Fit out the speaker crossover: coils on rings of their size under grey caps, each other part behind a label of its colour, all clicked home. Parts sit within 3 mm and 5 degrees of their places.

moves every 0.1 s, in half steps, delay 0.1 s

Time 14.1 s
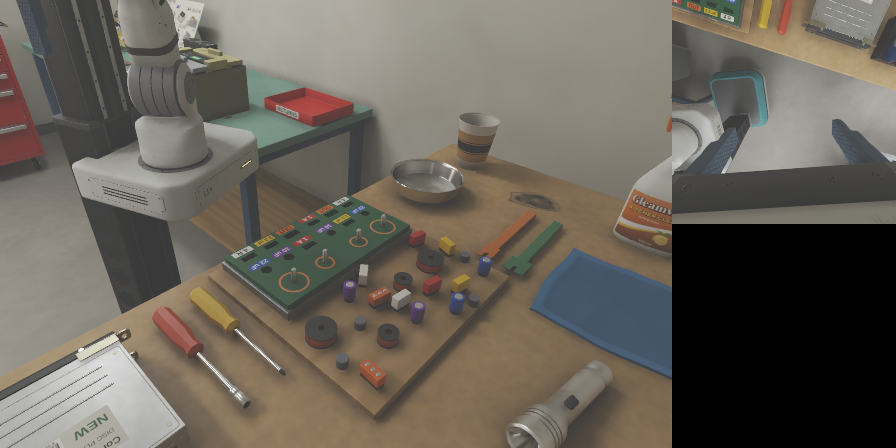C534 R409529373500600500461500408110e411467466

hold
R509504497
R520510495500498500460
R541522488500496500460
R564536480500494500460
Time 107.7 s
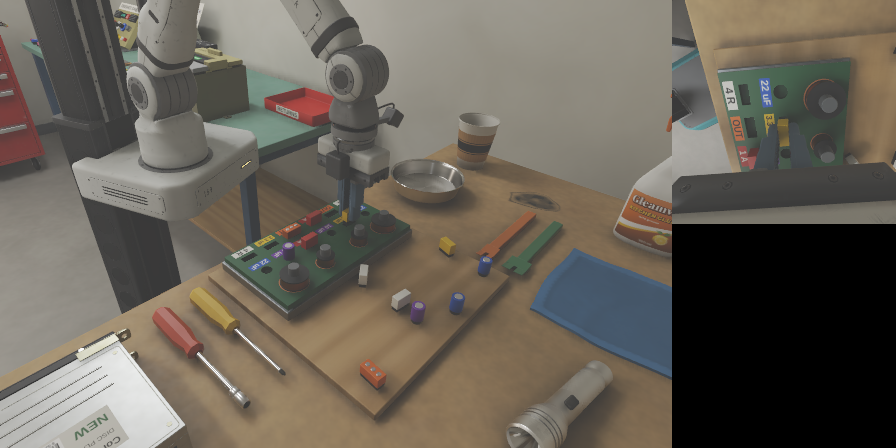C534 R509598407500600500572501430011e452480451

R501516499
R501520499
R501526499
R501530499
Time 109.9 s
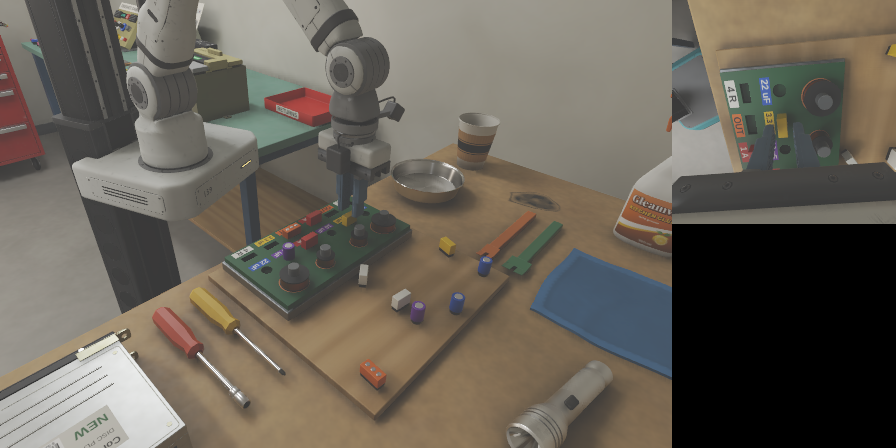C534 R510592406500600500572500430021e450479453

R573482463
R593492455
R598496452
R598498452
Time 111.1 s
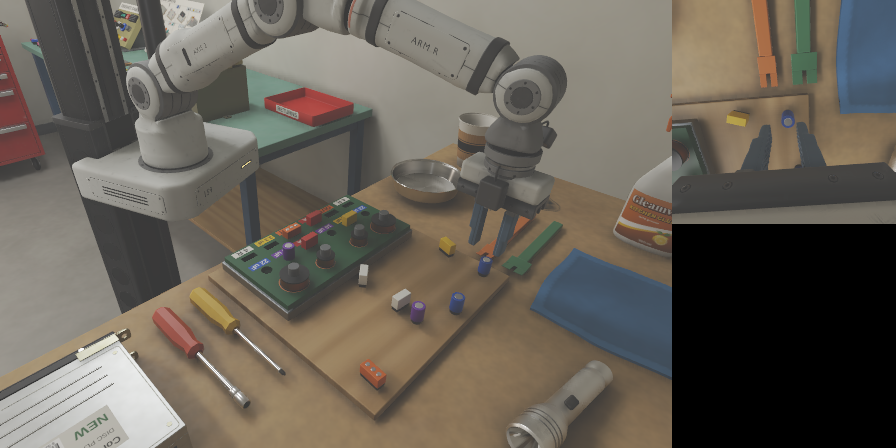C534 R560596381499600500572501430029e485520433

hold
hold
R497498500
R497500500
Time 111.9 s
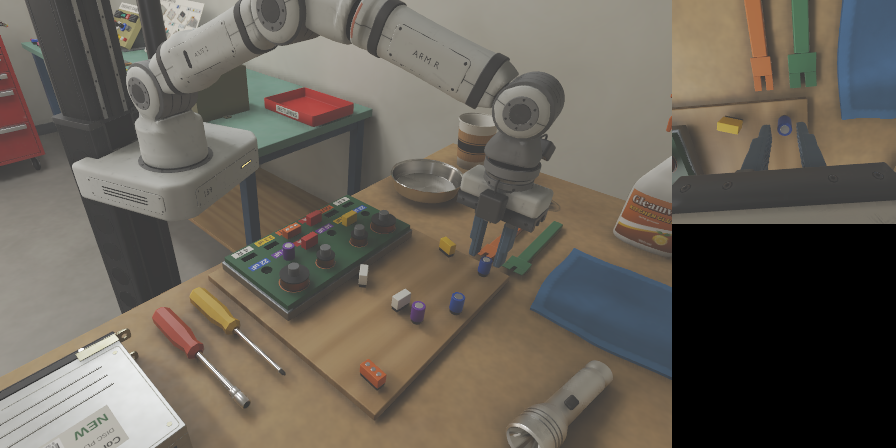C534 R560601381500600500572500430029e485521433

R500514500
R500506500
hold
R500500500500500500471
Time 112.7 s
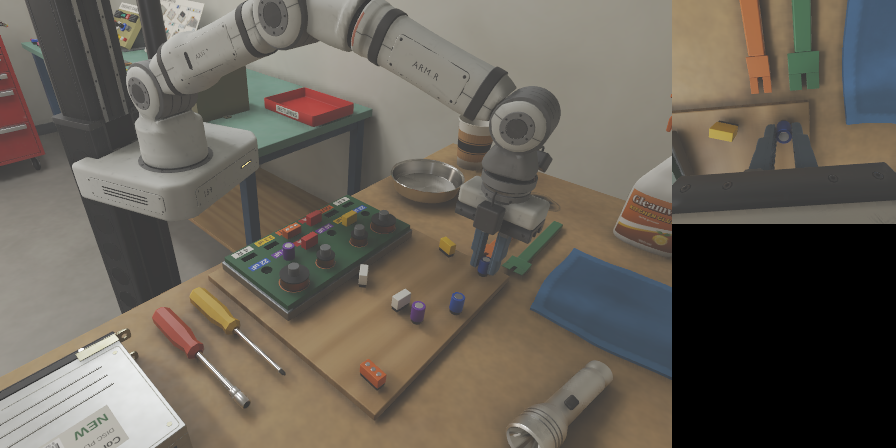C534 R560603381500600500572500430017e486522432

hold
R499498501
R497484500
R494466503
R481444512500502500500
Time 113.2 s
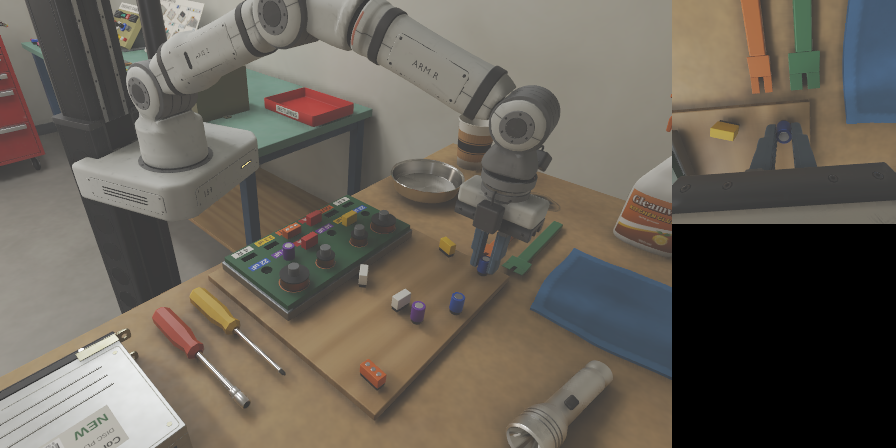C534 R560601381500600500572500430016e485520433

R467430526500506500500
R445436541500510500500
R430454554500512500500
R420474561501514501500
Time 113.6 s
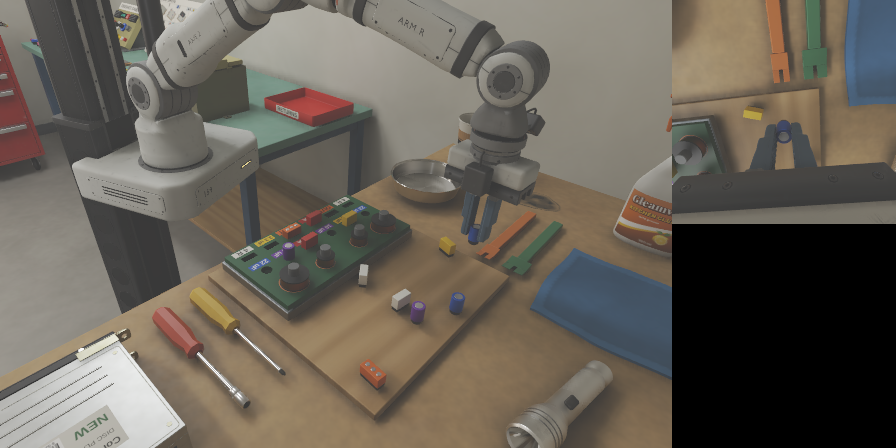C534 R551589387501600500568499427016e475502440

R417488564501514501500
R417496564501514501500
R417500564501514501500
R417502564500514500500
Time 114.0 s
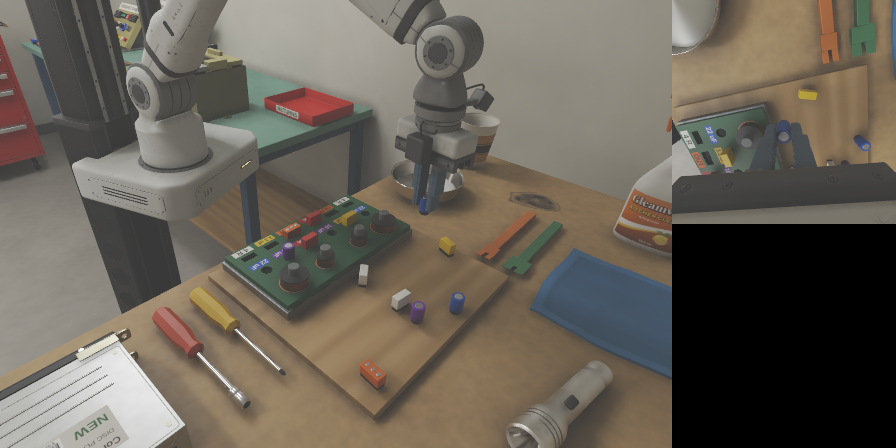C534 R534586401500600500560500420016e462486450

R421506562500514500500
R437522550501510501500
R456540535501508501500
R477542517
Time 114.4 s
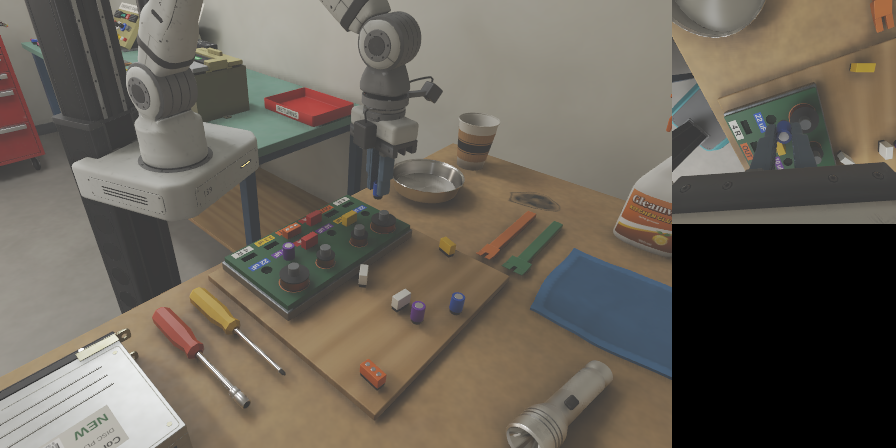C534 R519589413501600500552500415016e453479456

R490530507
R497516503
hold
hold
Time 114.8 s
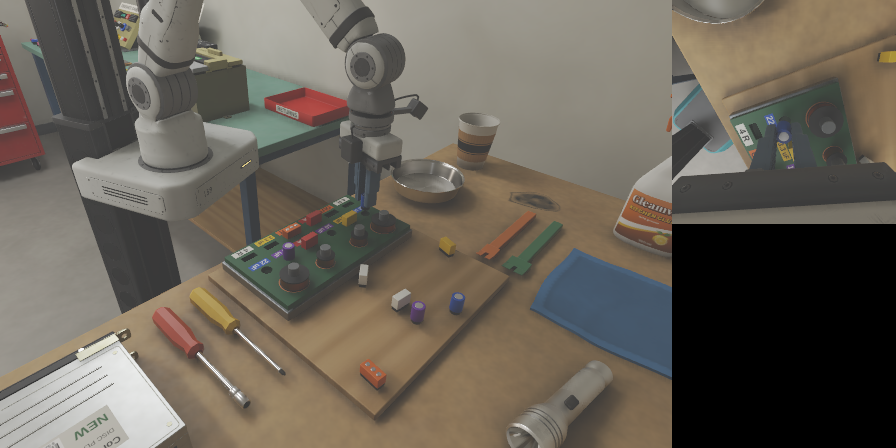C534 R516595415500600500551500414016e454480455

hold
R500504497
R501510496
R501512499
R500512500
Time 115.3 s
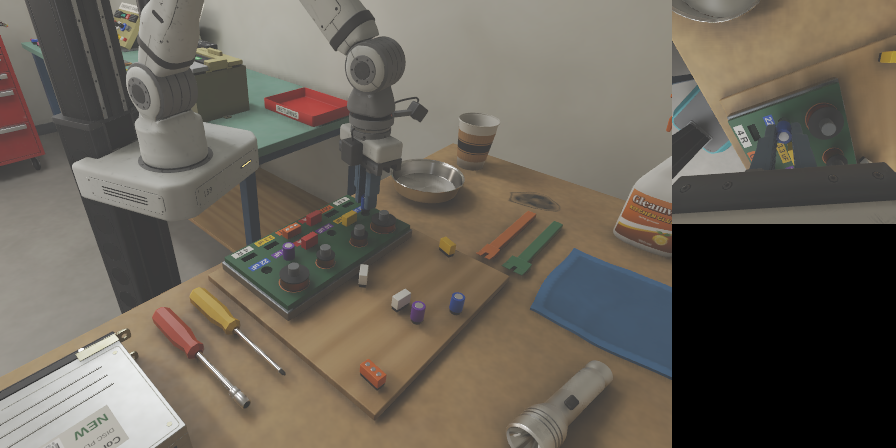C534 R517596414500600500551500414016e455480455

R500514500
R500516500
R500522500
R500528500
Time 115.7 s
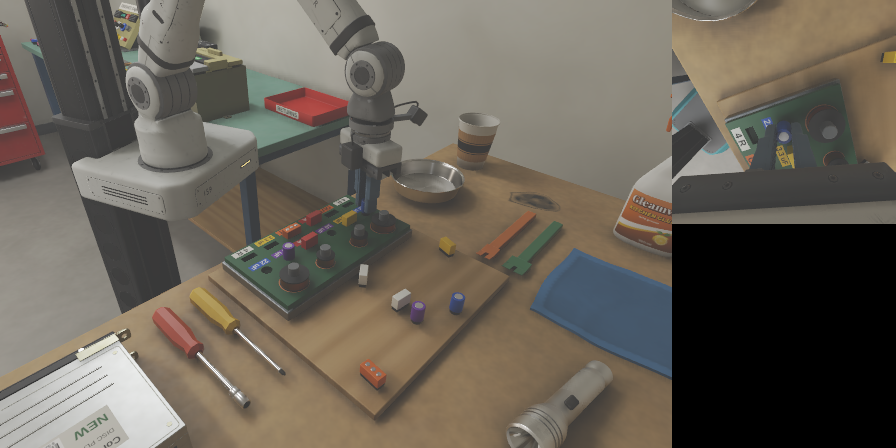C534 R517597414501600500551500414016e456481454

R501534499
R501530499
R501532499
hold
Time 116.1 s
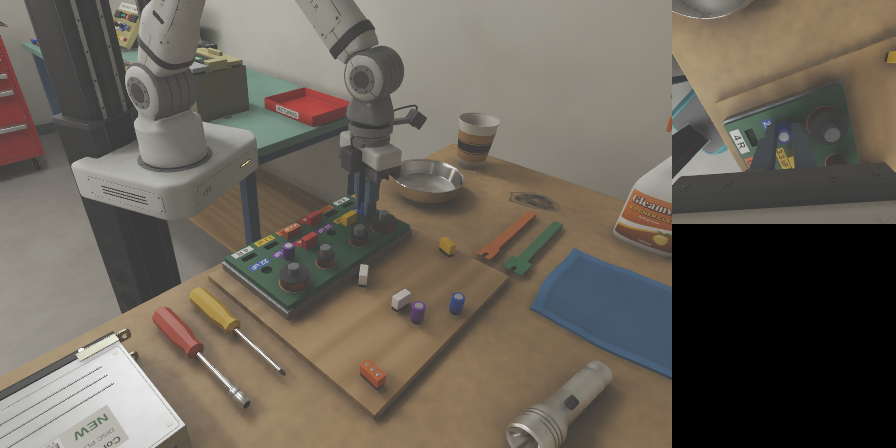C534 R517599414501600500551500414016e456481454

hold
R501516499
R501504499
R501500499
R501498499500500500510
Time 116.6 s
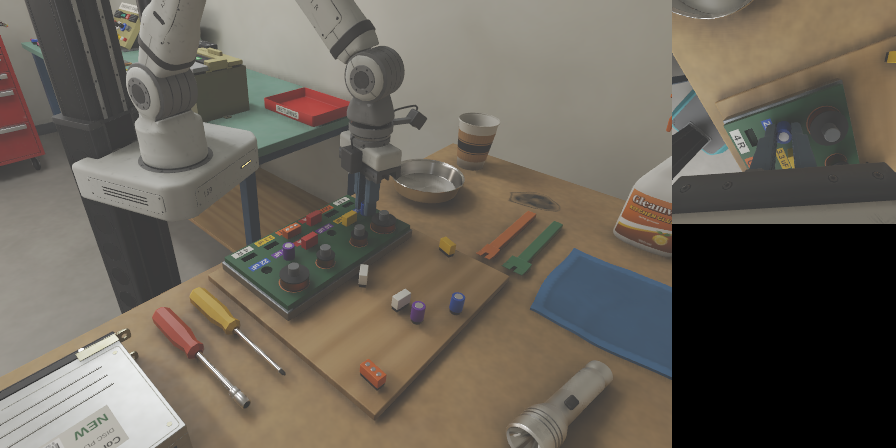C534 R517599414500600500551500414016e456481454

R501498499500500500508
hold
hold
R499498501
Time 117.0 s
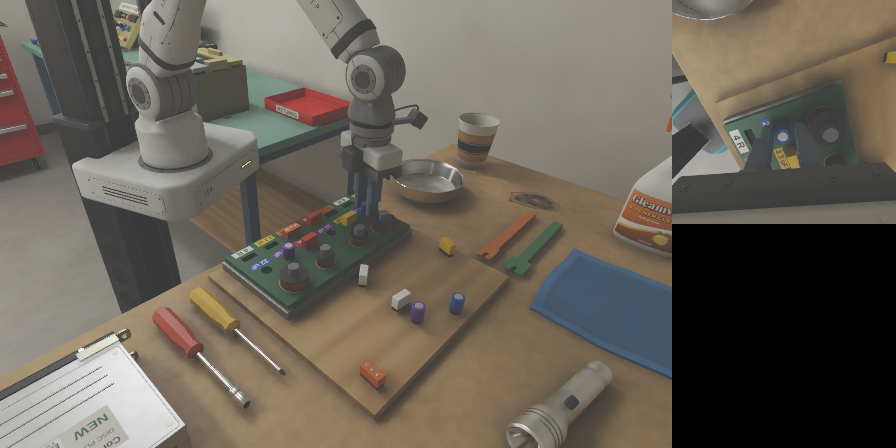C534 R517599414500600500551500414024e456481454

R499486501
R500472500
R501458496
R506452489500500500505
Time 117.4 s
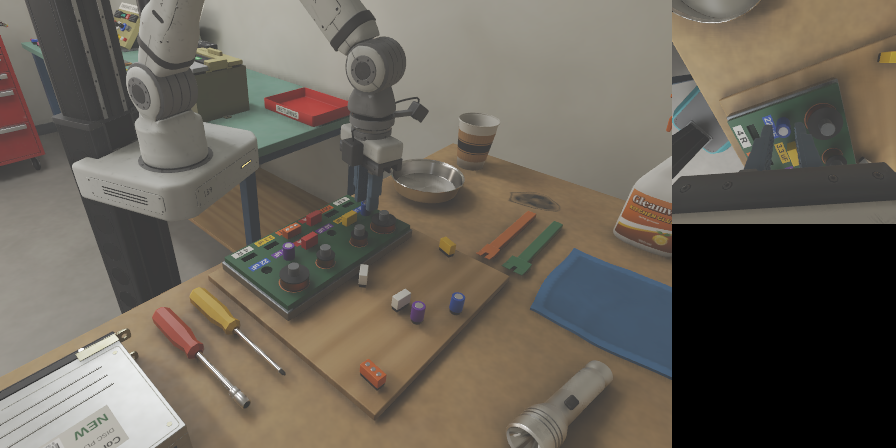C534 R517593414500600500551500414024e454479455

R518464466
R531484443
R542498423
R545500415
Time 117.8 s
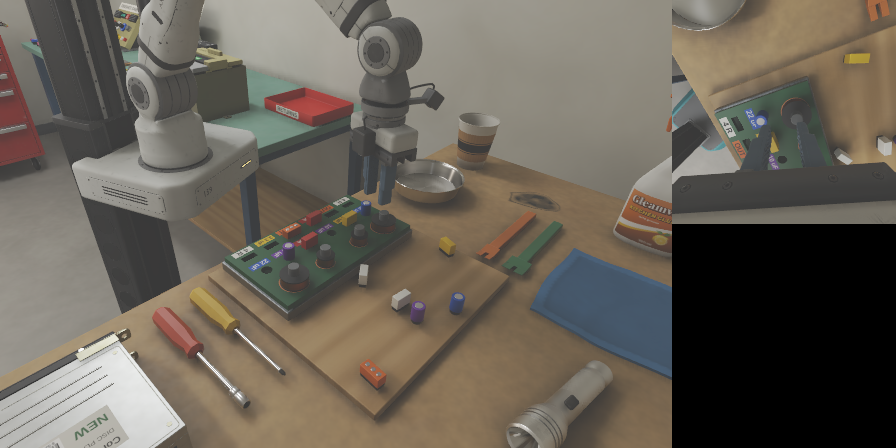C534 R523588403500600500551500414029e457483450

R546500412
R546502409
R548502409
R548502409
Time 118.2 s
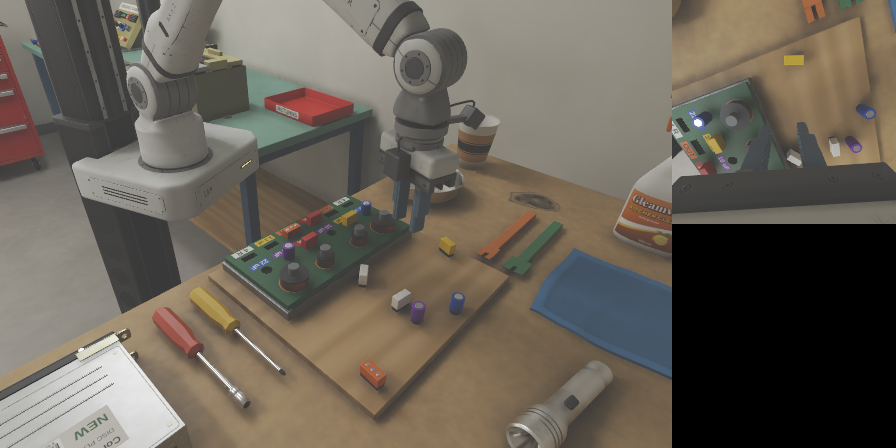C534 R533589383500600501551501414029e466495438

R547506410
R545512415
R540524426
R532534441
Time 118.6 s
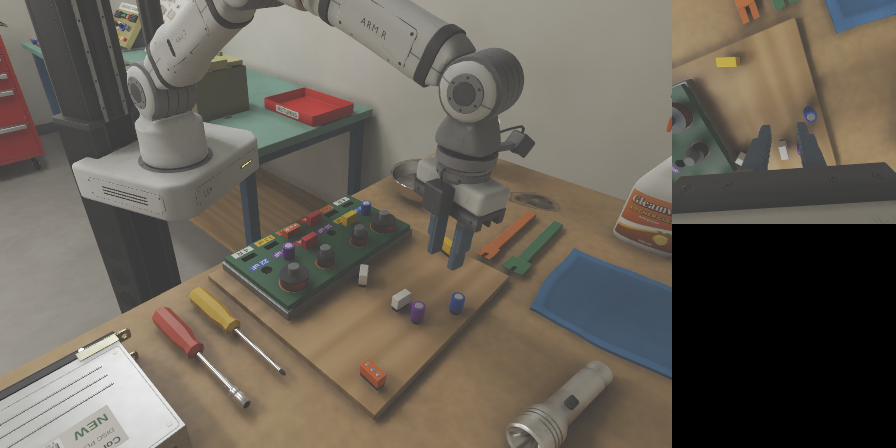C534 R542592365500600501551501414029e475513426

R519532465
R509524486
R503512497
hold
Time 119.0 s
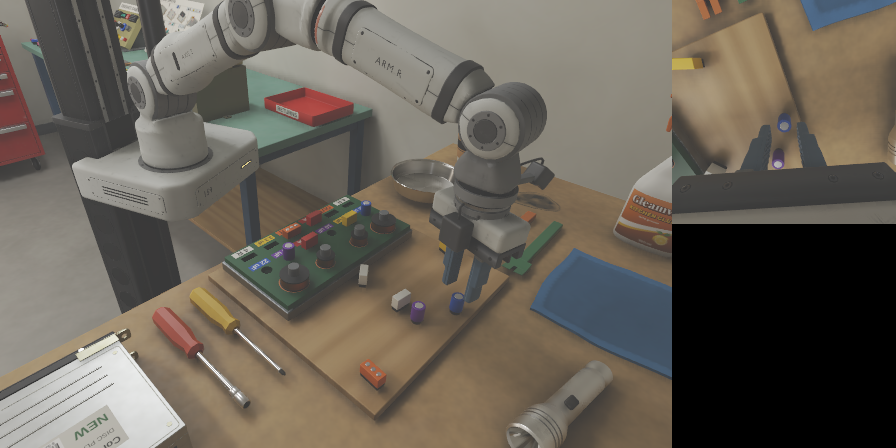C534 R545597360500600501551500414029e477521422

hold
R499498501
hold
R500502500
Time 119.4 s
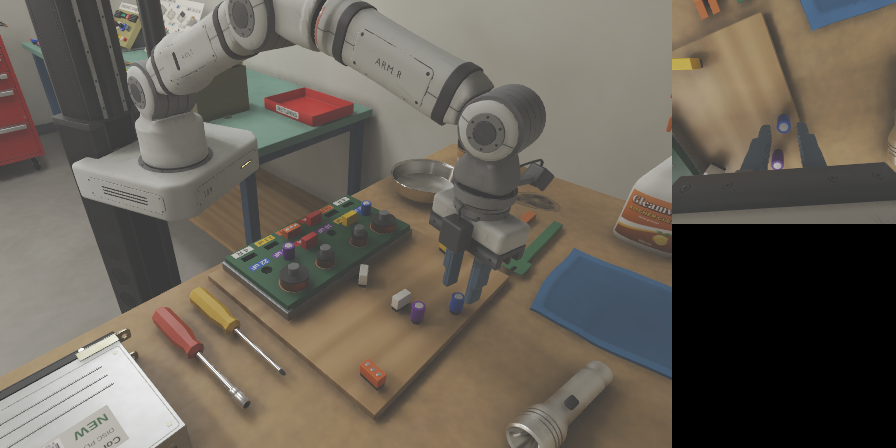C534 R545597360500600500551500414029e477521423

R499514501
R497524500
R497526500
R500522500
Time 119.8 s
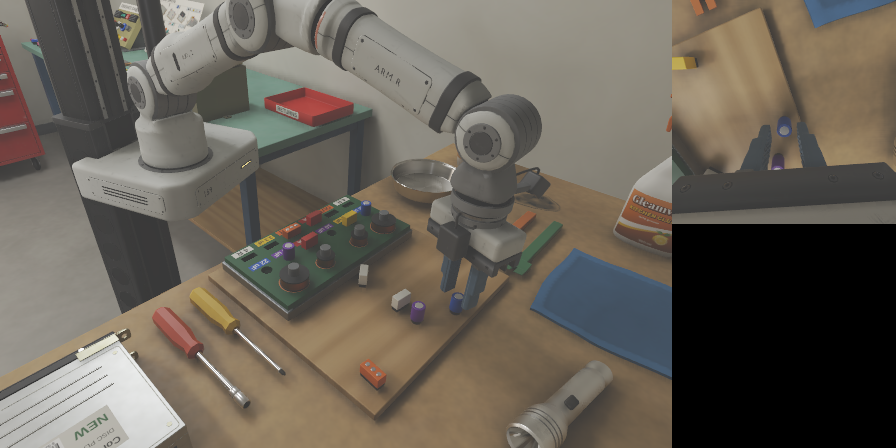C534 R545601360500600500551500414029e478522422

R500516500
R500508500
hold
R499500501499500501471
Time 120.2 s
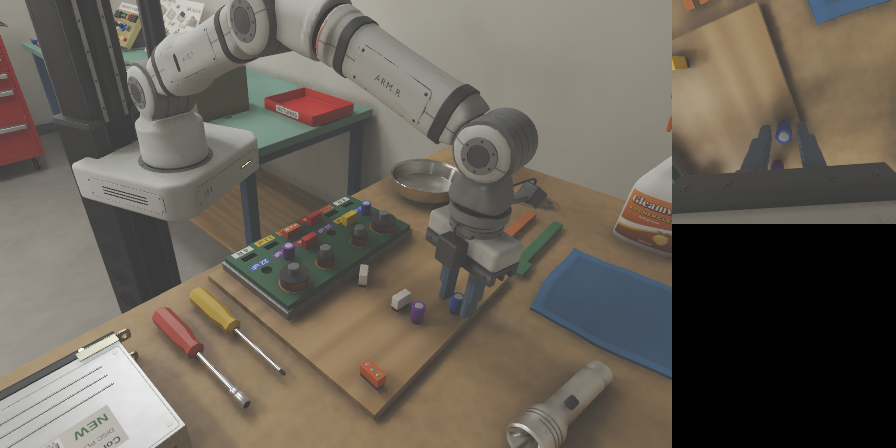C534 R545603360500600500551500414029e478522422

hold
R500500500500500500500
hold
hold
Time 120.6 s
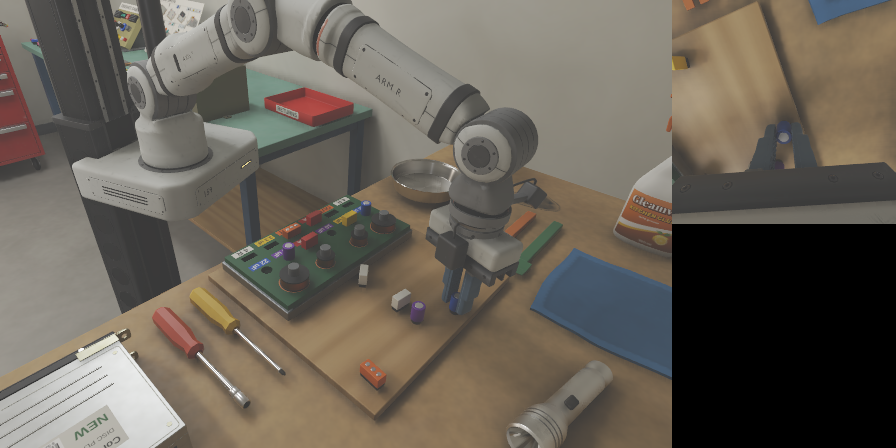C534 R545603360500600500551500414016e478522422

hold
R500496500
R499484501
R494466503
R476442507500502500500
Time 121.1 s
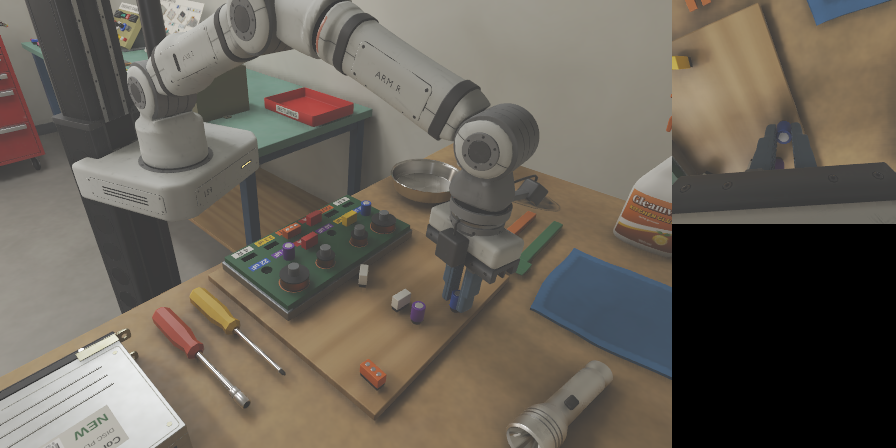C534 R544600361500600500551500414016e477521423

R453426509500506500500
R428434514500508500500
R409456518500510500500
R398478521500512500500
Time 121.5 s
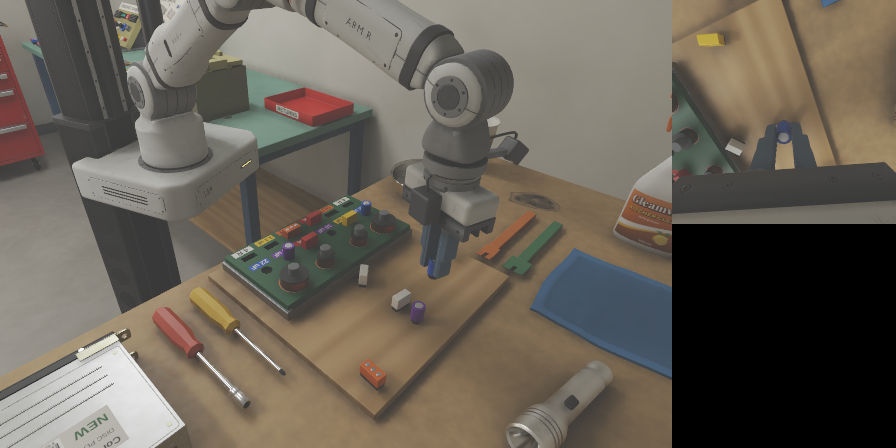C534 R530587363500600500546499411016e467503428

R395490523501512501500
R394496522501512501500
R394500522501512501500
R394500522500512500500
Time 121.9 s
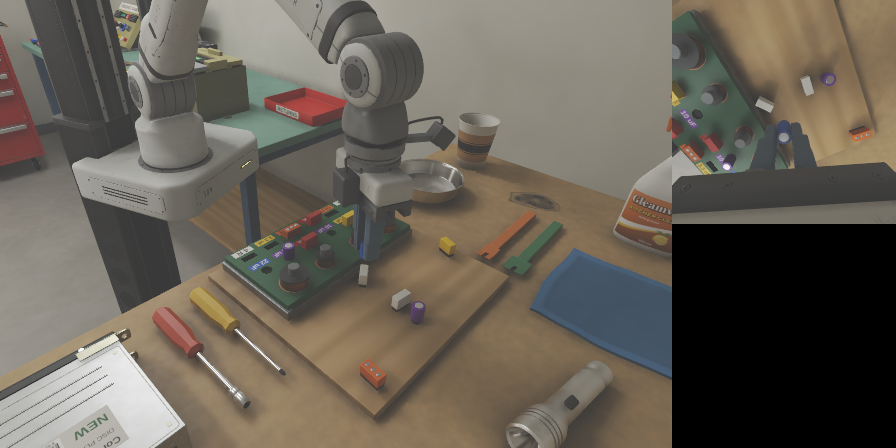C534 R507586368500600500538500408016e453489434

R394500522500512500500
R395500521501512501500
R401506521501510501500
R422522517500508503500
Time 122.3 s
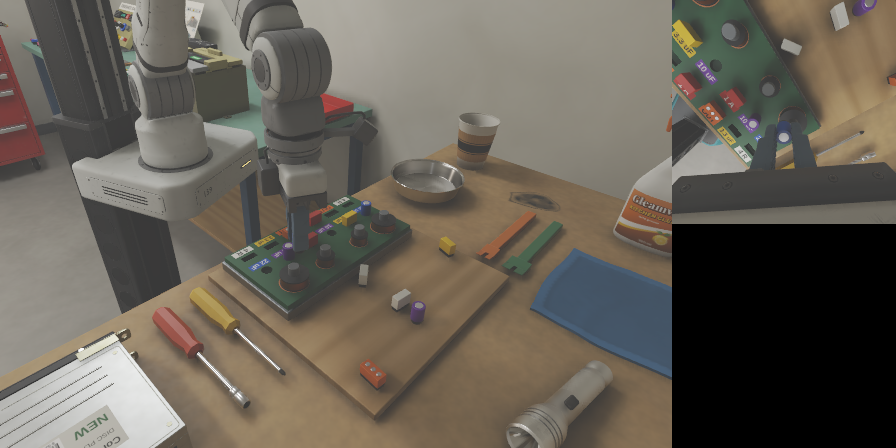C534 R485587373501600500530500405016e440480440

R449538510499506501500
R477540505
R493532501
R500516500
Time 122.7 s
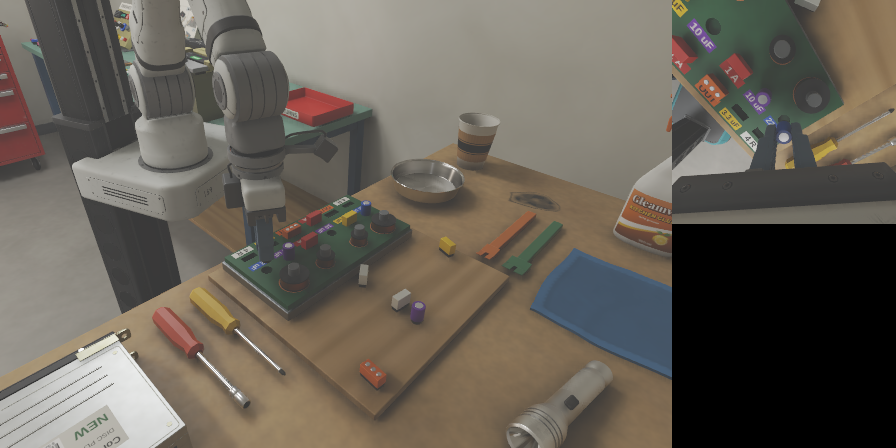C534 R478594375500600500528500404016e438480439

hold
hold
hold
R500506500
R500512500
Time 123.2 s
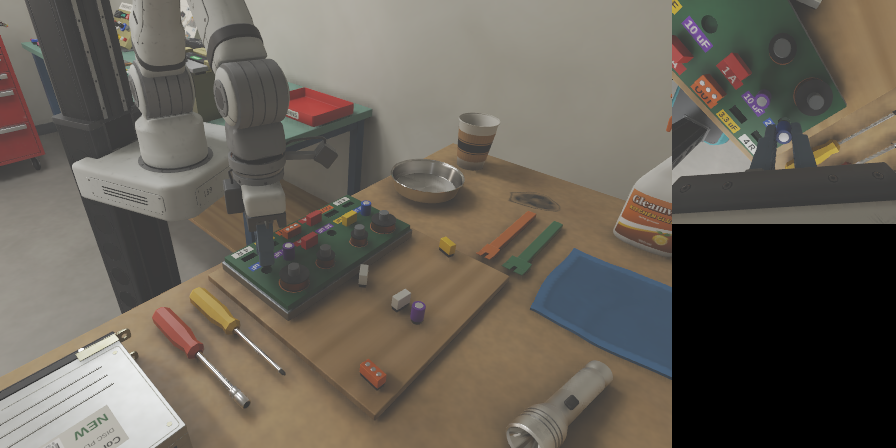C534 R478595375500600499528499404016e439481439

R500514500
R500512500
R500512500
R499516501
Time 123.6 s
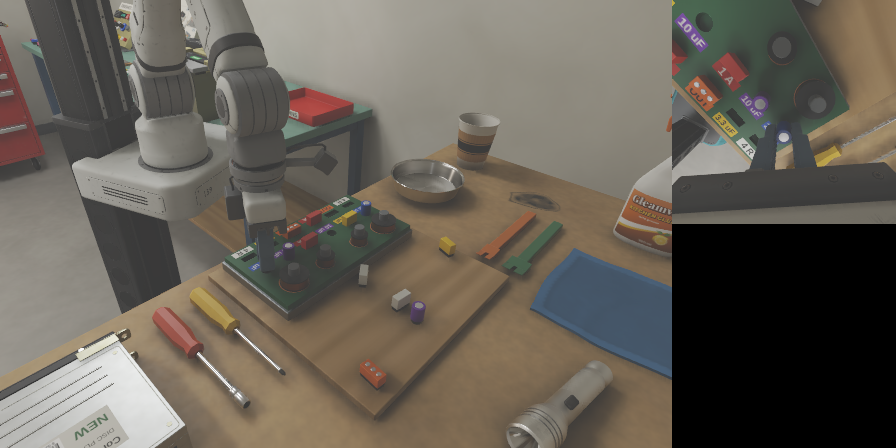C534 R478598374500600499528499404016e439481438

R500522500
R500528500
R501532501
R501530501
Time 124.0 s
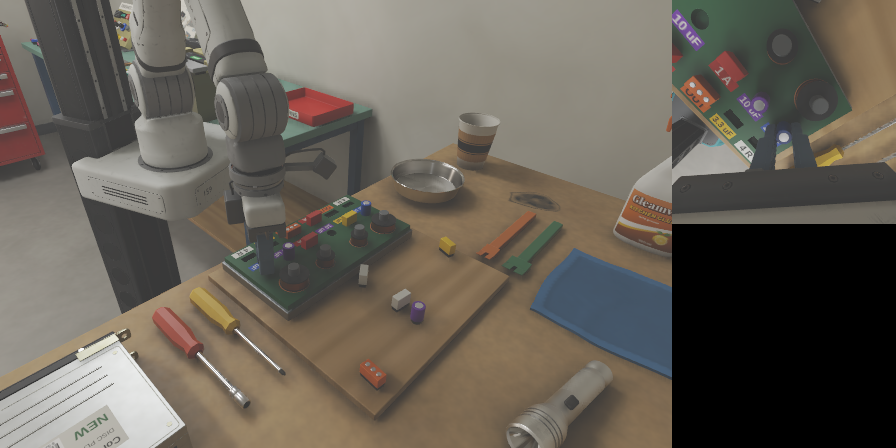C534 R478599374500600499528499404016e440482437

R501532501
hold
hold
R501518501
R501506501
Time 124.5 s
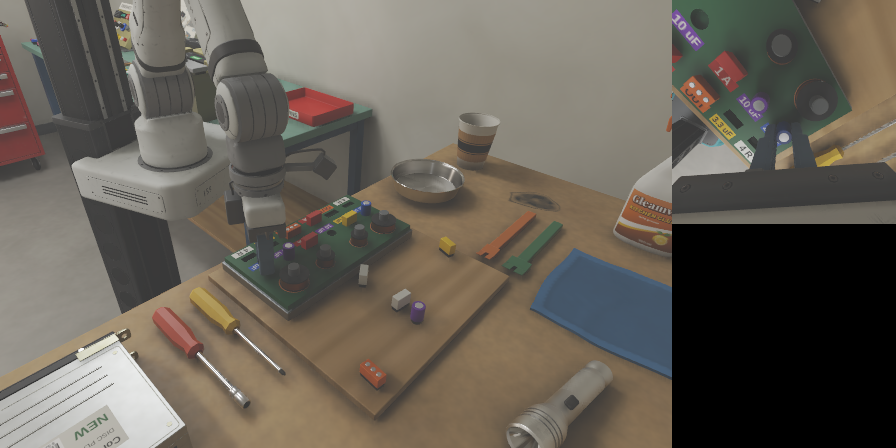C534 R478599374500600499528499404016e440482437

R501502501
R501500501501500501510
R501500501503500500508
hold
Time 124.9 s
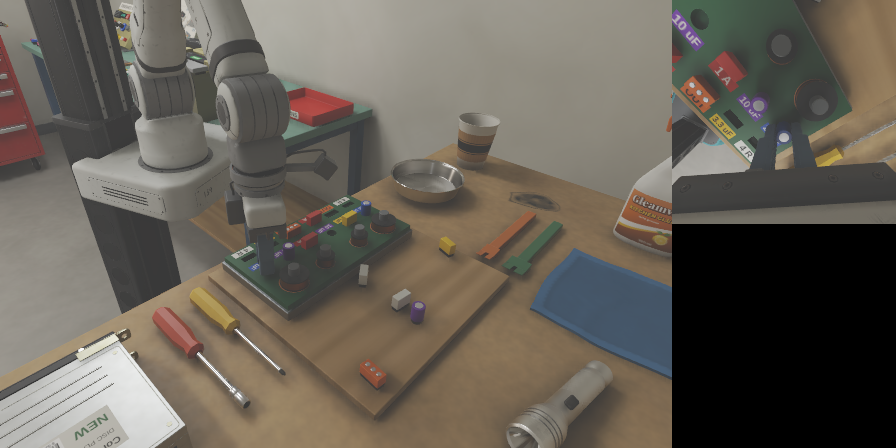C534 R478599374500600500528500404017e440482437

R500500500500500500500
R500496500
R500482500
R500466500
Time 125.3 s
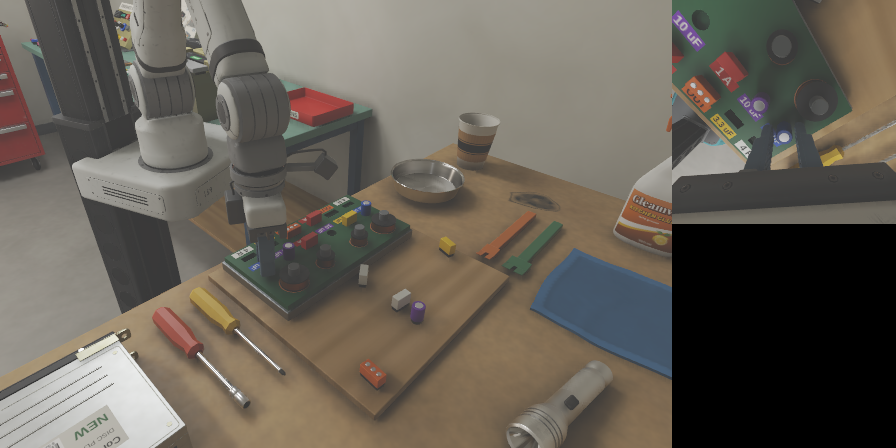C534 R478598374500600500528500404024e440481438

R504452499500502500500
R514448495500506500505
R546460484500516500500
R577476473500528500500
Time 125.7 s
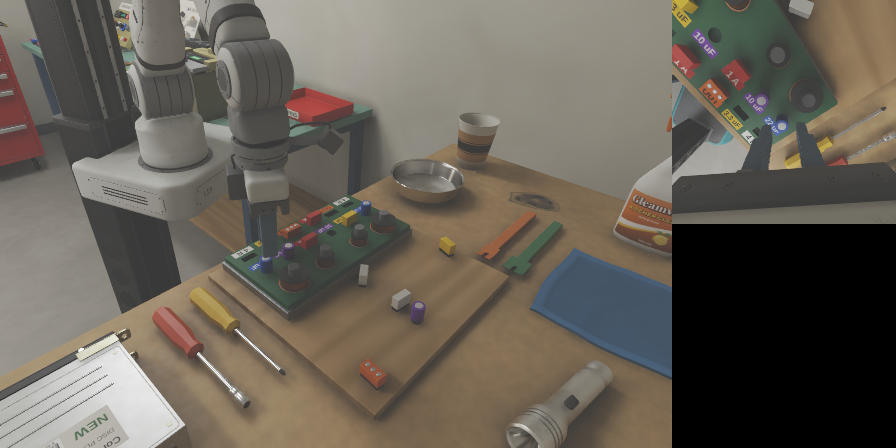C534 R482588373500600500522500402029e439480440

R597492465500534500500
R602498465500536500500
R604500464500538500500
R604502464499538499500
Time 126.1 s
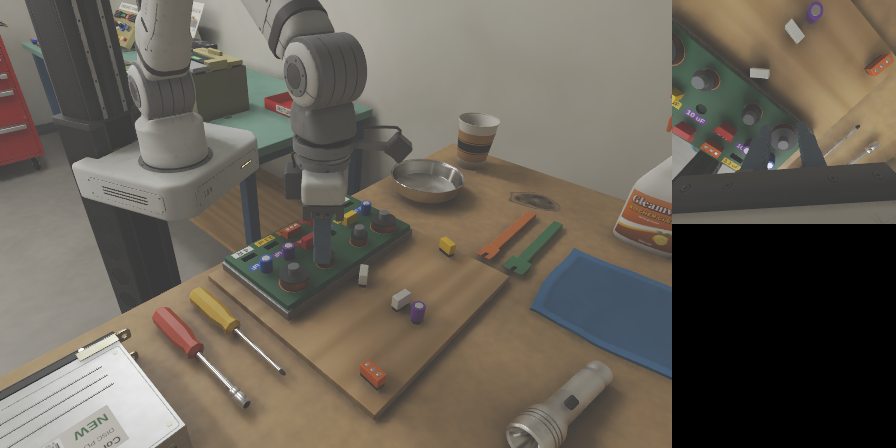C534 R504586365499600500495500400029e452490432

R604508464499536499500
R600514465500536497500
R588530471500532497500
R570544474499524499500
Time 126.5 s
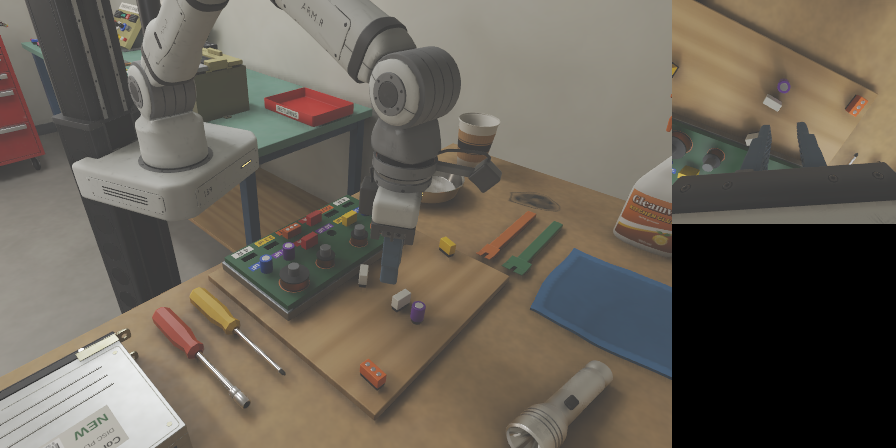C534 R525590358500600500469500405029e465505424

R541542485500514500500
R516532493
R501516499
R500504500499500499500
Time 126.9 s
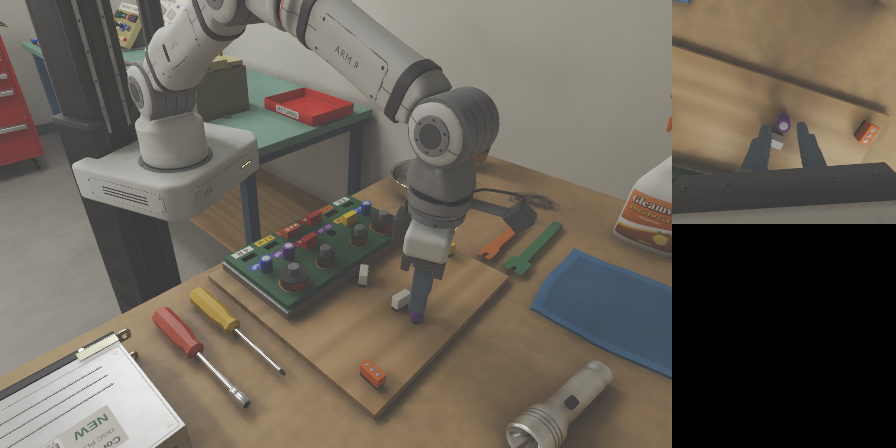C534 R530597356500600500463500407029e469512421

hold
hold
hold
hold
R499512501
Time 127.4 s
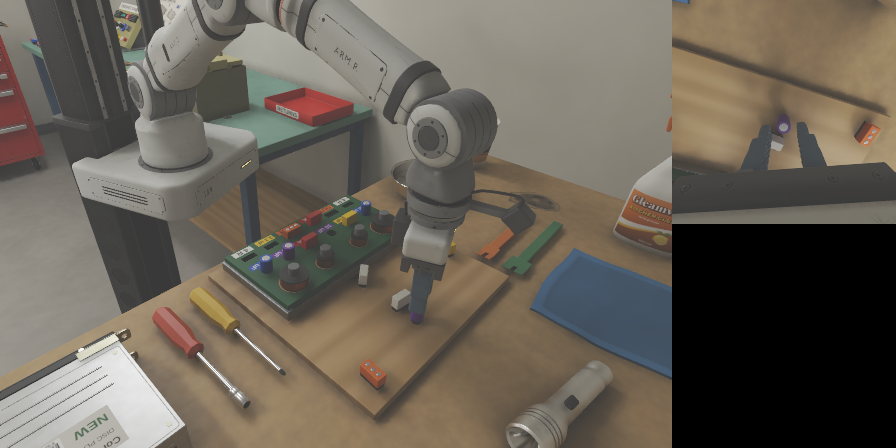C534 R531597356500600500463500407029e469512422

R497526503
R499530501
R500522500
R500514500
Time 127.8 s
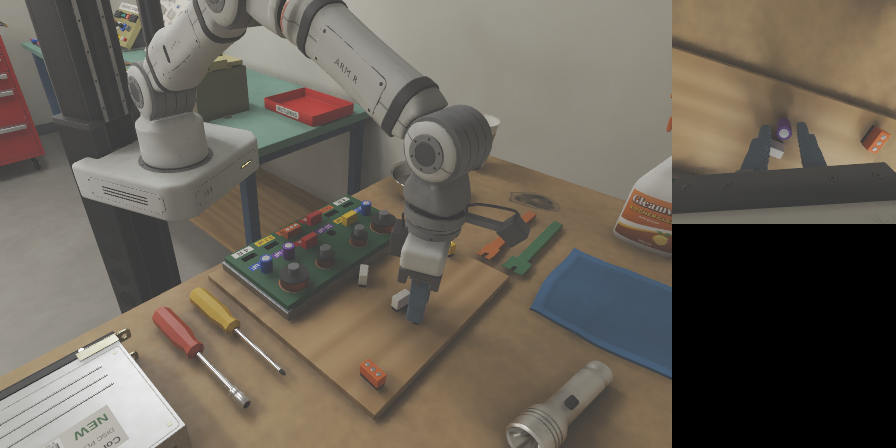C534 R530602356500600500463500407029e470514421

hold
R500502500
R500500500500500500471
hold
hold
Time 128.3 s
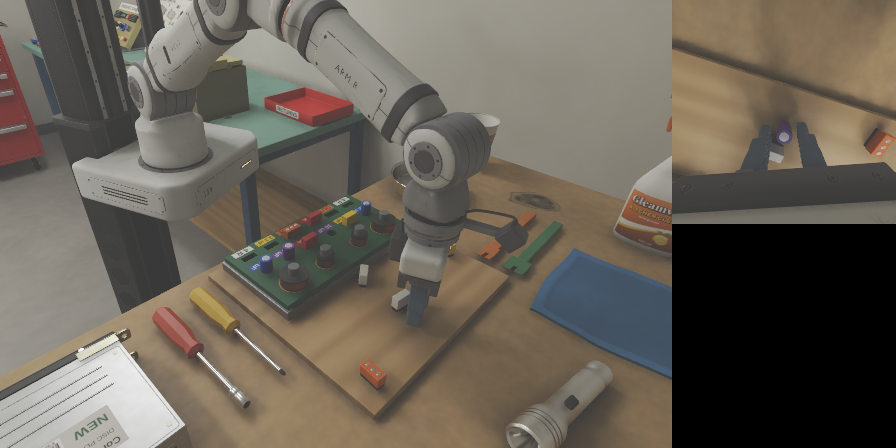C534 R530603356500600500463500407029e470514421

hold
hold
hold
R499498501
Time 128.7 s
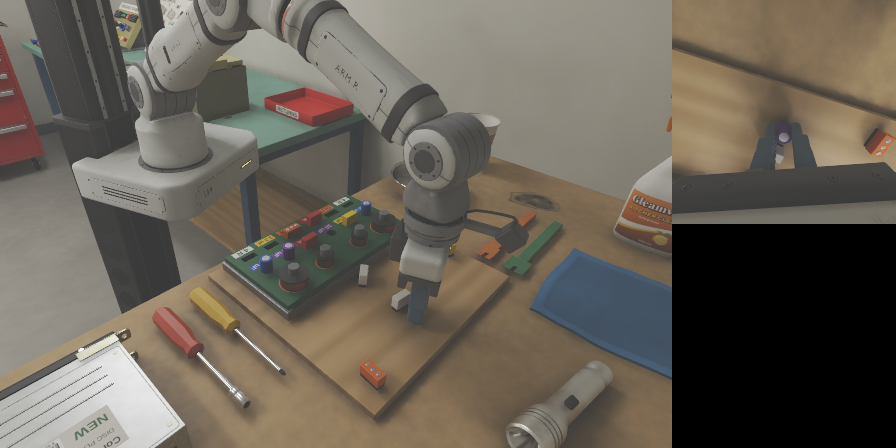C534 R530603356500600500463500407016e470514421

R499486501
R497470503
R490446513500496500500
R481430527500490500500
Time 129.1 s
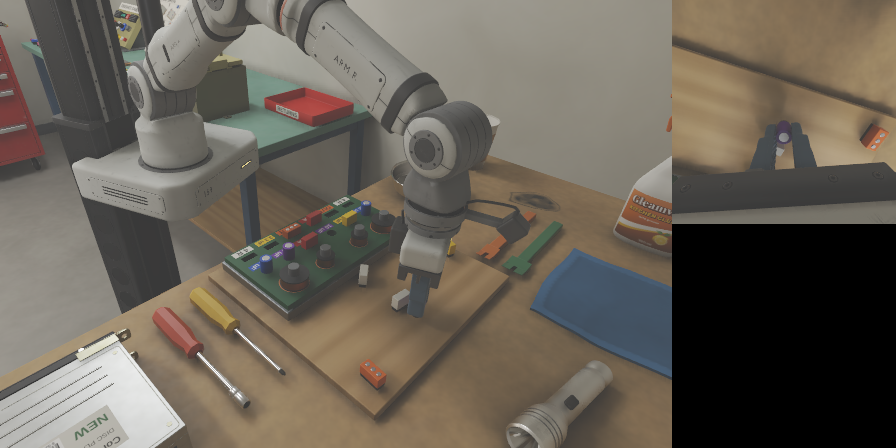C534 R530599357500600500464500407016e470513421

R468432547500484500500
R456446564500478500500
R449466577500474500500
R445482581501472501500
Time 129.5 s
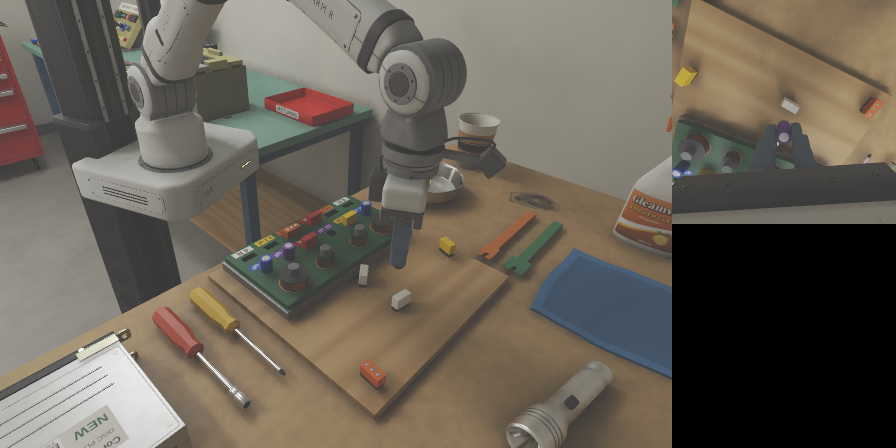C534 R521586370501600499479499402016e460494433

R443494582501470501500
R443502582501470501500
R443510582500470500500
R448518578500472500500
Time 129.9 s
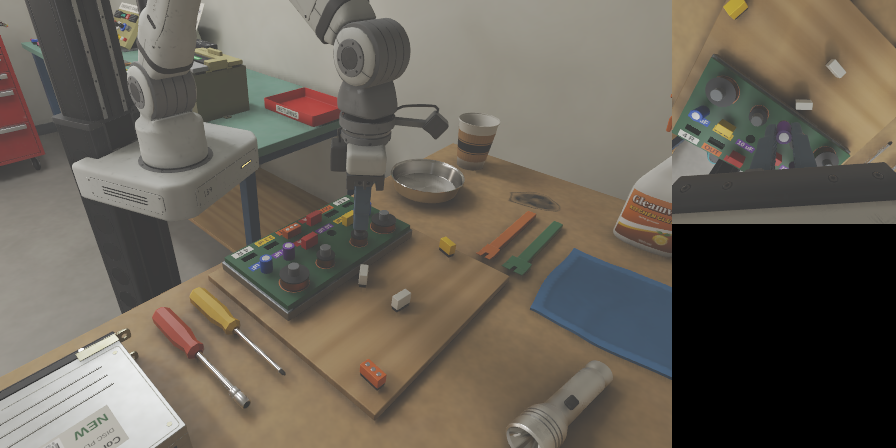C534 R509586388500600499501499400016e450482445

R456530564501478501500
R468540547501484501500
R481538527501490501500
R491526511
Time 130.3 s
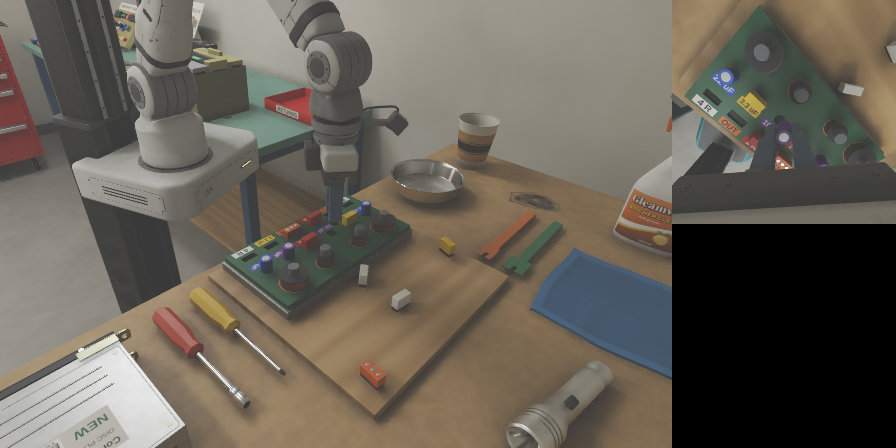C534 R502593399500600500514500401016e447478450

R497514503
hold
hold
hold
R503504500
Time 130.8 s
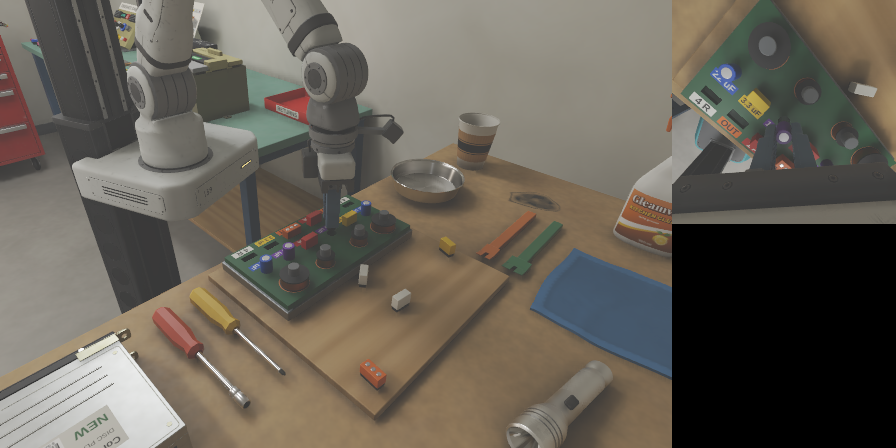C534 R501595399500600500514500401016e448479449

R504510499
R503512500
R500512500
R500512500
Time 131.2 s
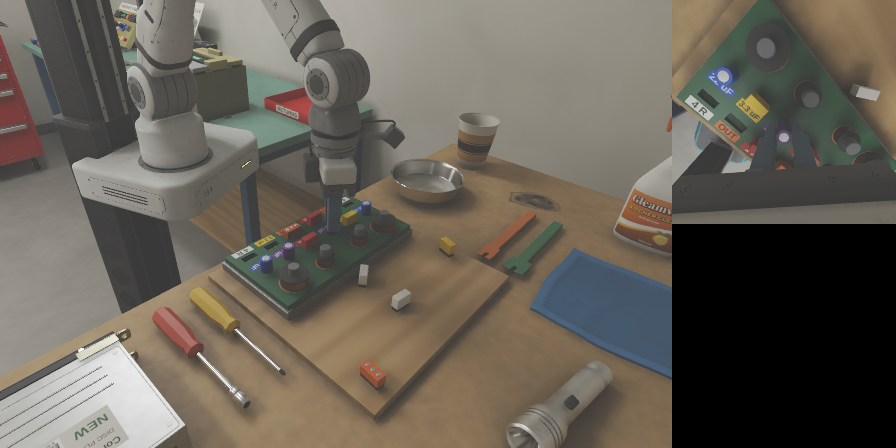C534 R502597399500600500514500401016e449480449

R500516500
R500522500
R501528501
R503534500
